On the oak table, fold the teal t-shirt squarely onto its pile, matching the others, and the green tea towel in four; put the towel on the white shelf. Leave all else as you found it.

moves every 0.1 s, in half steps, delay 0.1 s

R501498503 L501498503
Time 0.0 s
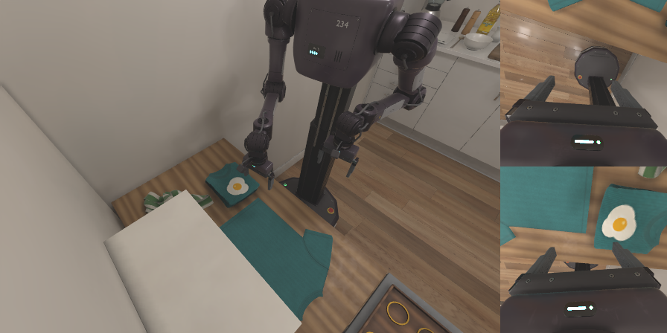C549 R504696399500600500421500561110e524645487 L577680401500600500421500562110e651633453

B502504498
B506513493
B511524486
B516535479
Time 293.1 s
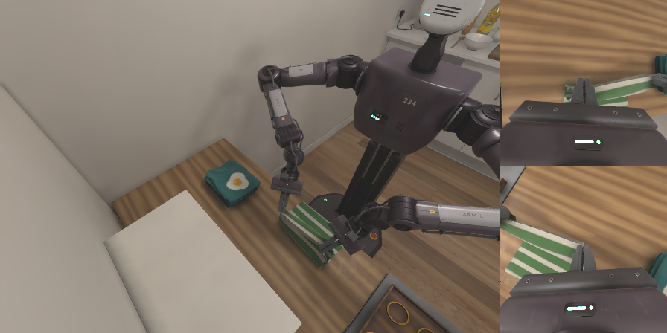C549 R526701367481580443405500532002e518626476 L557702330441580488450475583003e665626310

R528502529485500506500 L532502522497502514500e546508502
R528506529485500506500 L533506523496500516500e547512505
R527512530485498506500 L533508523496500516500
R529516531485498506500 L535512523496500516500
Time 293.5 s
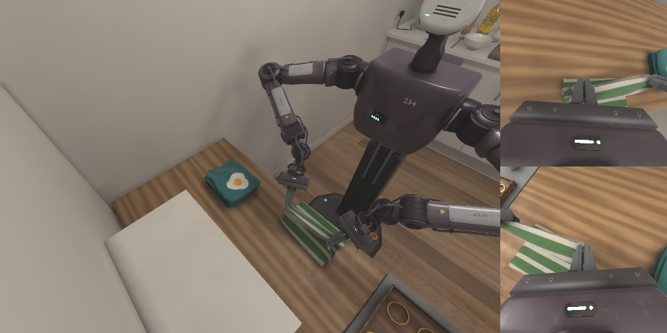C549 R533703372478573435405500532002e520627485 L564703335433573487453472584003e675627311

R525516529485500506500 L533512523497500514500
R514508521491502504500 L521506511497500510500
L509500500
L503498495
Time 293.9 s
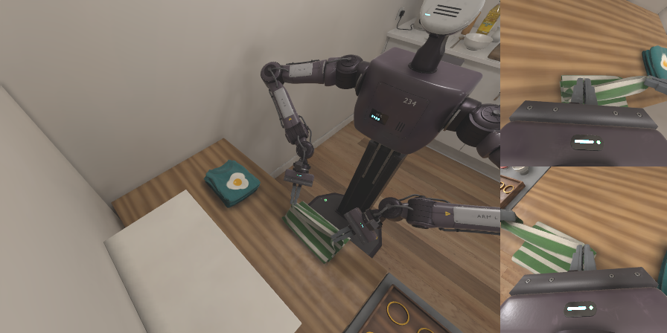C549 R538706377477567430405501532002e523630493 L569705340427567486456469584003e683630312

R493498501
hold
hold
hold
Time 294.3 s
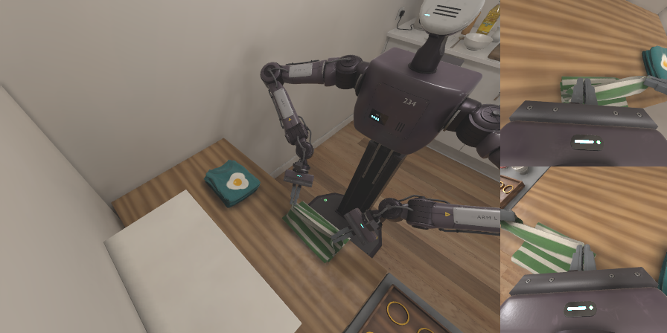C549 R538706377477567430405501532002e523631492 L569706340427567486456469584003e683630313

hold
R508506515493500505500 L516502509496500507500
R521516528485500506500 L530506521495500513500
R528516533483500507500 L535508523495498518500
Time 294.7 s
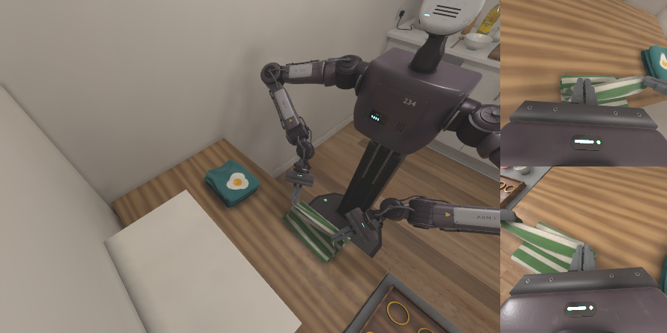C549 R540708378476565428405501532002e523631494 L571707341425565486457469585003e684631313

R526516532485502508500 L534510521495498518500
R521520528485502508500 L532516517494500515500
R517524523485502508500e507530495 L530520516494502515500
R514524524486502509500e507528492 L528524515492500514500e496526507
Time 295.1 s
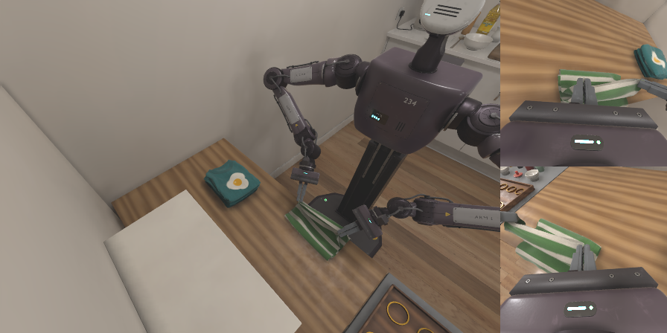C549 R547712384474555421405501532002e526637497 L577710347418555485461466586003e689635315

R516522525486502509500e508530493 L526526514492500514500
R516522525487502507500 L526526514492500514500
R514522524487502507500 L527526513492500514500
R514520521486500509500 L526524512492500514500
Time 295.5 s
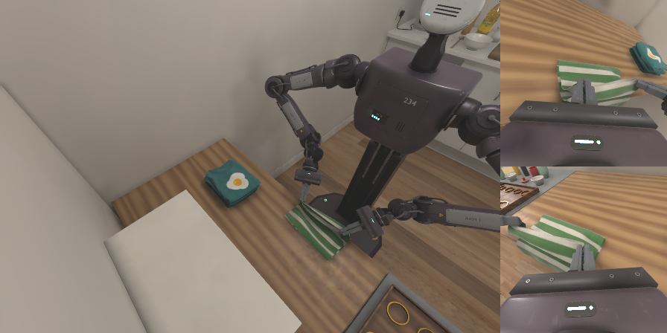C549 R551718389472547416405501532002e528644495 L583717351413546484465466587003e688642317

R512520520486502509500 L526522512491500513500
R512520520487502507500e523538508 L524520511492500511500e507536520
R511518522487502507500 L522520510493500512500e509534521
R509516521487502507500 L522518510493500512500
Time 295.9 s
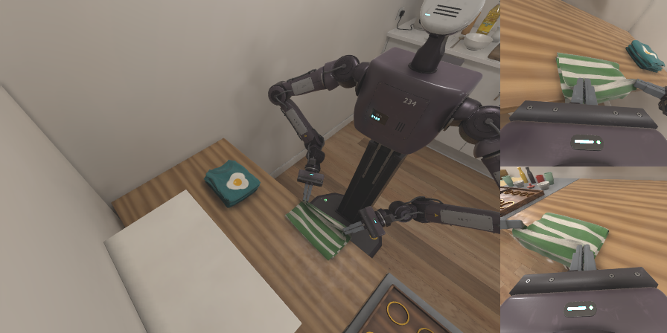C549 R556724392471538412405501532002e532653494 L587722355409538483469466589002e687650321

R507514517487502507500 L519516506492500511500
R501508510 L512510502
R496500507
L506496494497498501500
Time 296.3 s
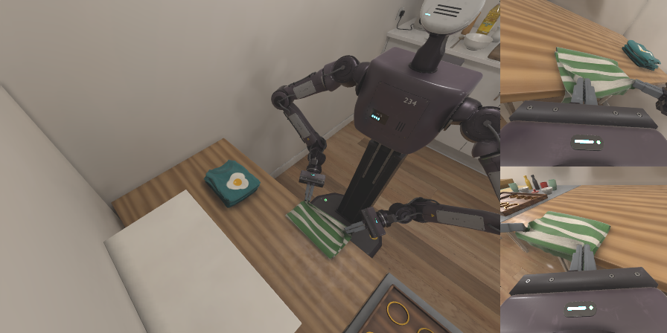C549 R558727394470531410405501532002e536658493 L590726357407531483472467590002e687656324

hold
hold
hold
hold
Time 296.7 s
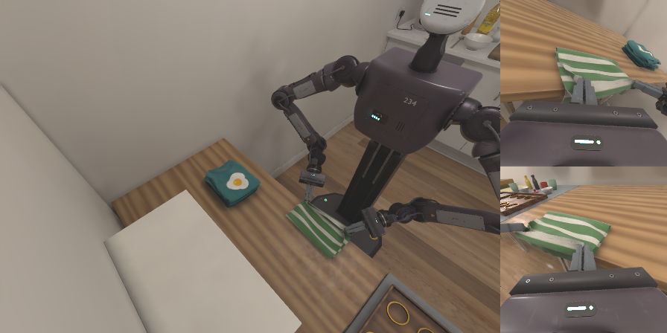C549 R558727395470531410405501532002e536658493 L590726357407531483472467590002e687656324

hold
hold
hold
hold
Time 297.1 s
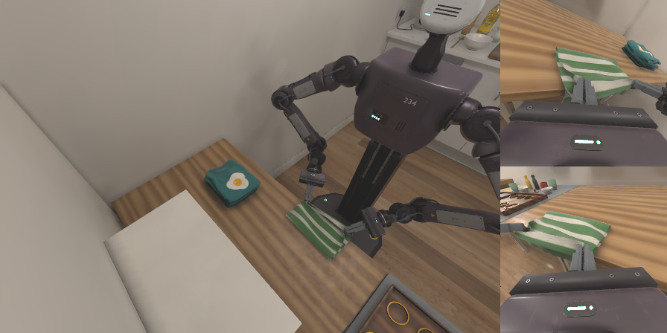C549 R558727395470531410405501532002e536658493 L590726357407531483472467590002e687656324

hold
hold
hold
hold
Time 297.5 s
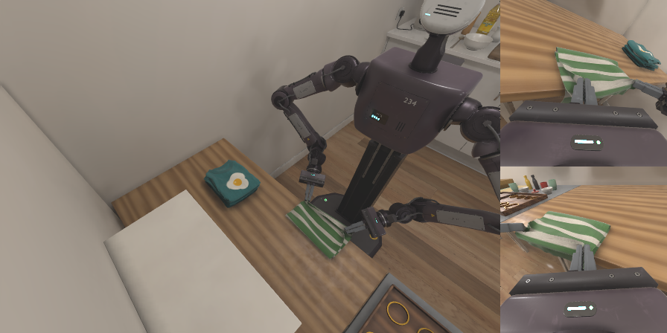C549 R558727395470531410405501532002e536658493 L590726357407531483472467590002e687656324

hold
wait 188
R496498507496502503500 L507504495496498503500
R501502512495502504500 L511510497497498505500
R501502514495502504500 L513510498497498505500
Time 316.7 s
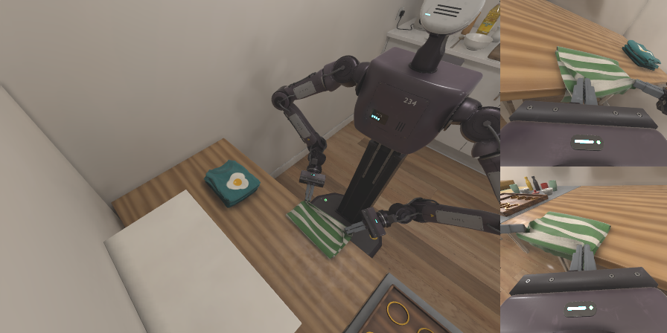C549 R559728395470530409405501532002e536659493 L590727358406530482472467590002e687656325

R500500513495502504500e510508510 L512506495497500505510
R498500512495502504500 L508502493
R496500512495502504500 L508502493497498501522
R496500512495502504500
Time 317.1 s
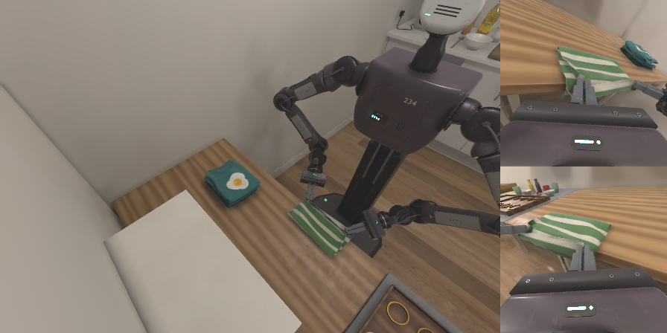C549 R560729397470527409405501531002e538661494 L592729358405527483474466590002e687659326

R499498511494502503500e513508509 L507498495
R502498505e514508512 L505498498
R502500505496500503500e509506509 L506500501
Re506504506 L508500502
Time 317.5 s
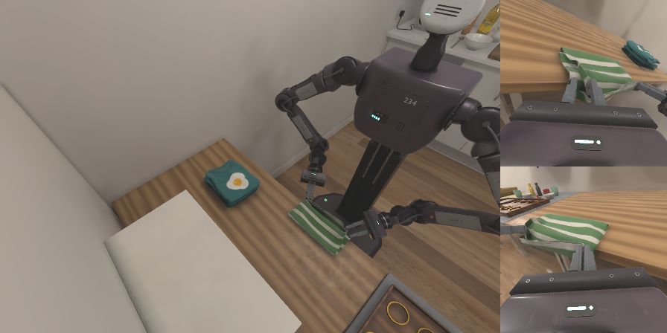C549 R560729398469524408405501533002e541663496 L593729357406528482473467590024e687659326

R501500503 L510500503497500501500
R503502504499500502500 L509502505490500501500
L511502506485502503500e512514516
R503500504 L515502506483502502500e516514516
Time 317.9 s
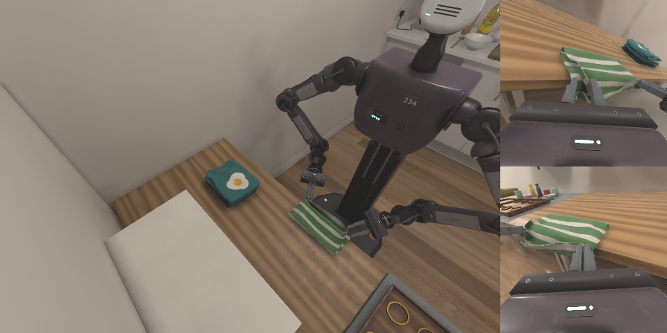C549 R561730399468523408405500532002e542664497 L595730358405526481474471592024e687660327

R503500504497500501500 L517504507481502501503e514514517
L516504509481502501500e515514519
L520504509481502501506e518514521
R501500503 L522506510480502503500e520514522
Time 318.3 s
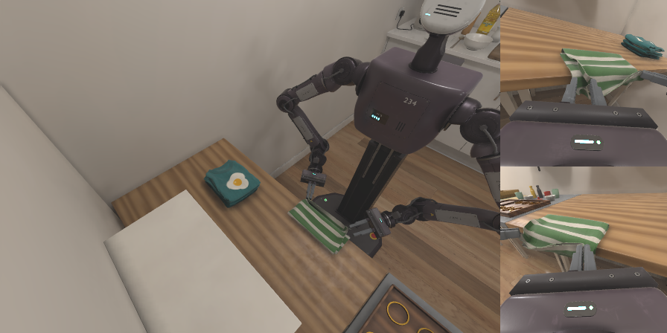C549 R561730399468521408405500532002e542664496 L598731360405522479475484596024e691663331

R501500503497500501500 L520506509483502502500e520514522
L512504507490500501500
R502498501 L505500503
hold
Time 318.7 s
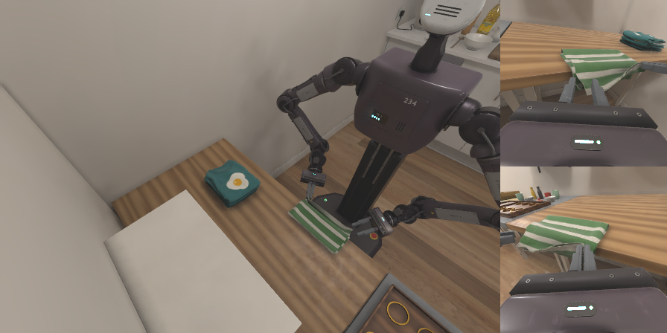C549 R561730399468520407405500533002e543665496 L602732361404519478476493597030e695665335

hold
hold
hold
hold
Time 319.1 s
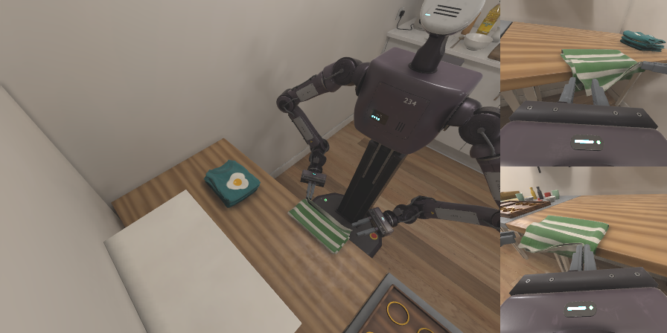C549 R561730399468520407405500533002e542665496 L601732361404519478476493597030e695665335

hold
R499502502 L500500500
hold
R502500501
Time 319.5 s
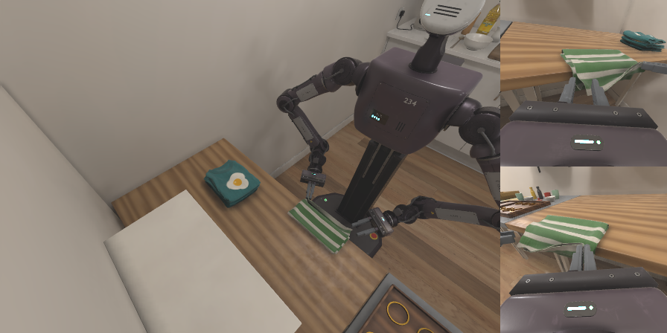C549 R561730399468520407405500533002e542665496 L601732361404519478476493597030e695665335

hold
hold
hold
hold
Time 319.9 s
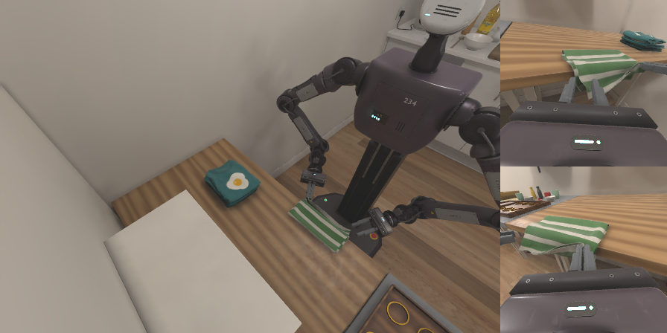C549 R561730399468520407405500533002e543665496 L601732361404519478476493597030e695665335

hold
hold
hold
hold
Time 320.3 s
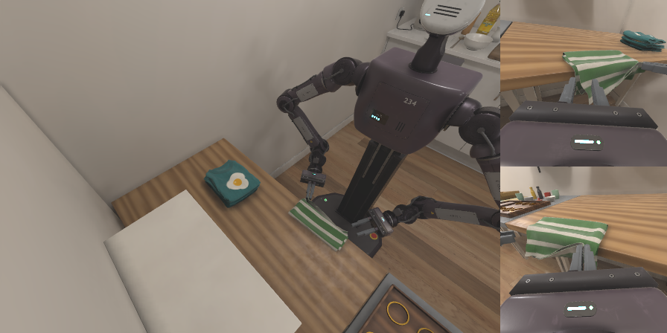C549 R561730399468520407405500533002e543665496 L601732361404519478476493597030e695665335

hold
hold
hold
hold
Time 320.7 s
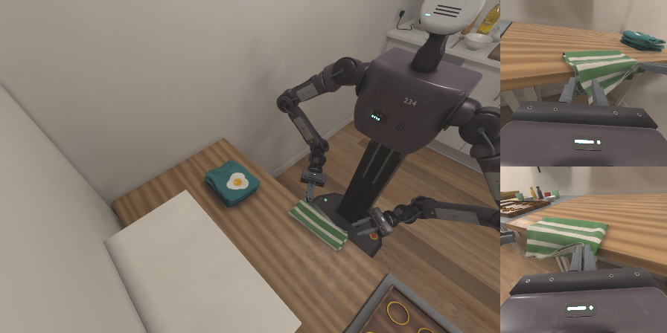C549 R561730399468520407405500533002e543665496 L601732361404519478476493597030e695665335

hold
hold
hold
hold
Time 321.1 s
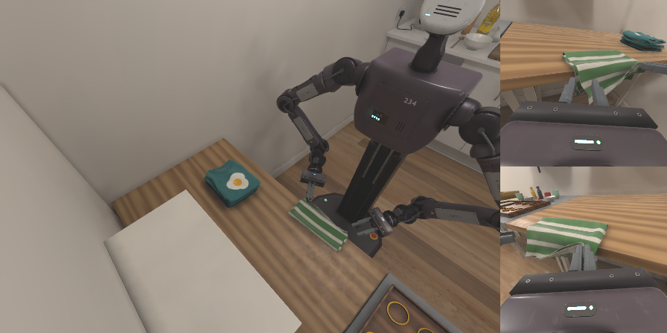C549 R561730399468520407405500533002e543665496 L601732361404519478476493597030e695665335

hold
hold
hold
hold
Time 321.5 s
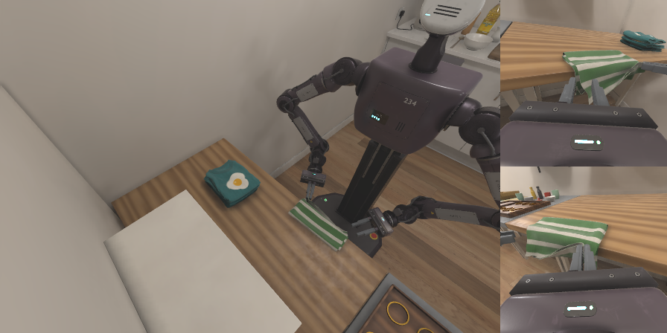C549 R561730399468520407405500533002e543665496 L601732361404519478476493597030e695665335

hold
hold
hold
hold
L500486500497508489500
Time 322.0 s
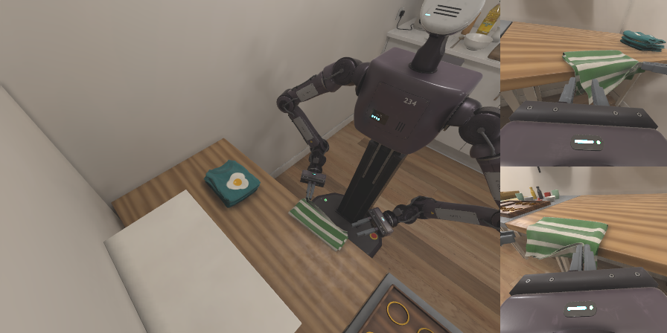C549 R561730399468520407405500533002e543665496 L601732361404519478476493597030e695665335

L498472499493516480503
L496468498492518477500
L495470497492518477504
L492472498492518477500
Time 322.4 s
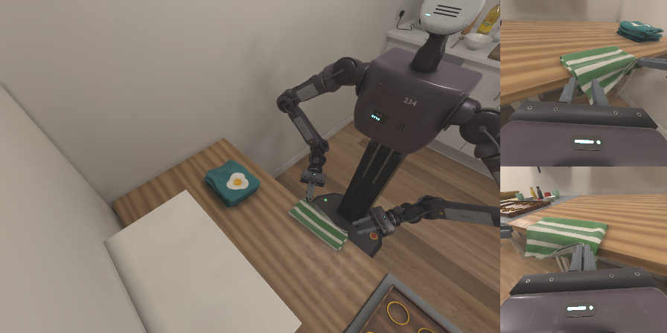C549 R561730399468520407405500533002e543665496 L601727360406529485485500599030e698655328

L490474497492518477506
L490476497492518477500
L488478496492518477500
L485480494492518477500
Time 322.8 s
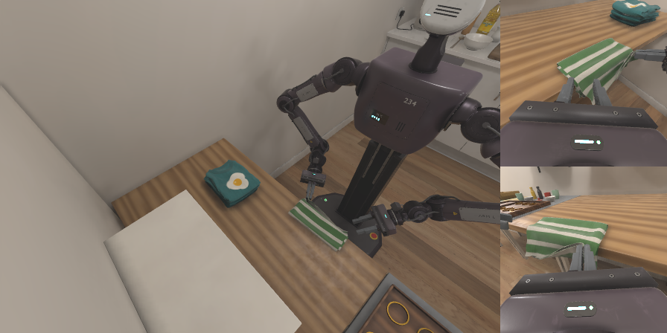C549 R561730399468520407405500533002e543665496 L599722359411545495499508600036e702642323

L481482492492518477504
L476484489492518477500
L473484487492518477500
L470484488493518476500
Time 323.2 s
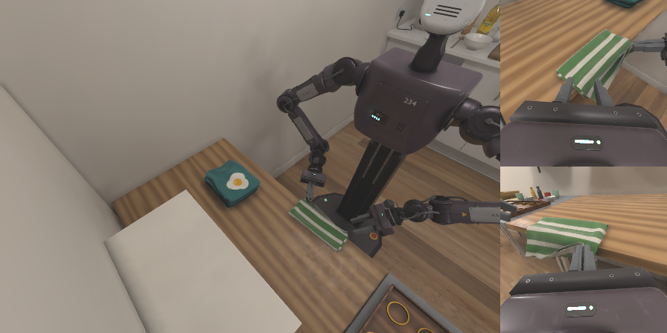C549 R561730399468520407405500533002e543665496 L594718357420560504514513598040e703634321

L468486487493518476503
L466490486492518477500
L468492487492518477500
L473494490493516476500e434496476
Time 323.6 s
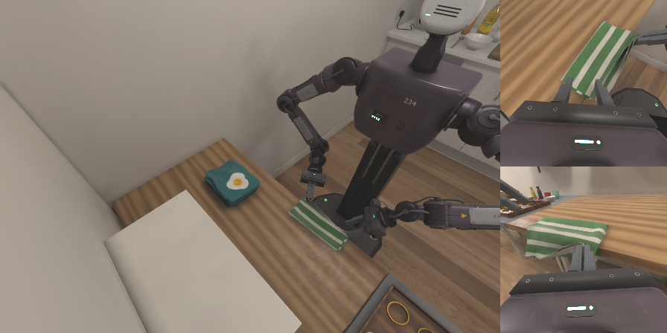C549 R561730399468520407405500533002e543665496 L587715354432573509530515594043e697632317

L477496492491516475500
L480498491490518476500
L483502493492518477500
L485504494493518476500
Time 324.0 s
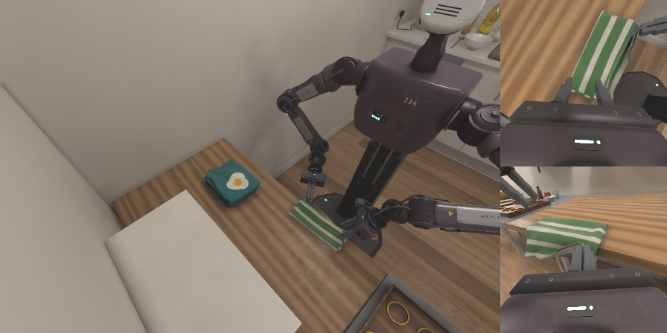C549 R561730399468520407405500533002e543665496 L581714351448585512544515588043e682631313

L483506493491518475500
L482508495490518476500
L486512497492518477500
L488514496492516477500
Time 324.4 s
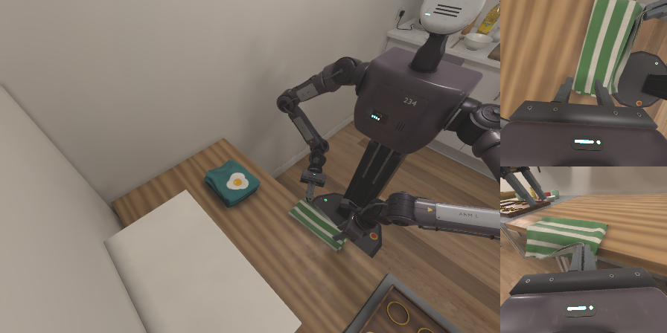C549 R561730399468520407405500533002e543665496 L577715350466593512559511580043e665631311

L488516496492516477500
L488518498492518477500
L489520499490518476500
L490522497490518476500
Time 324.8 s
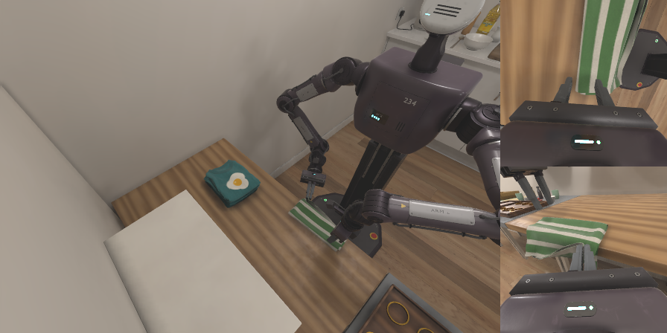C549 R561730399468520407405500533002e543665496 L573719349484598510570504571043e649630313

L494522499493516480500
L497514501495510488500
hold
hold
